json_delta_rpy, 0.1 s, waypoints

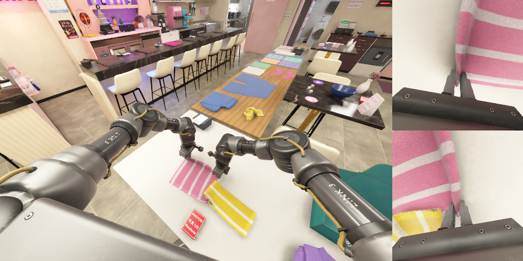R 513 -16 15, 0 0 -100, 94 -34 0, 12. L 582 197 15, 0 0 -100, -95 31 0, 12. Base. Head 15 45. Camera 127 21 753, 68 19 -71, 26 -97 0

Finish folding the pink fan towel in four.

{"right": {"position": {"x": -6.7, "y": 2.4, "z": -3.2}, "rotation": {"roll": -0.3, "pitch": 0.2, "yaw": 0.0}, "grip": 0.05}, "left": {"position": {"x": -5.7, "y": 2.6, "z": -2.2}, "rotation": {"roll": -0.2, "pitch": 0.2, "yaw": 0.3}, "grip": 0.06}, "head": {"pan": 0.2, "tilt": 0.0}}
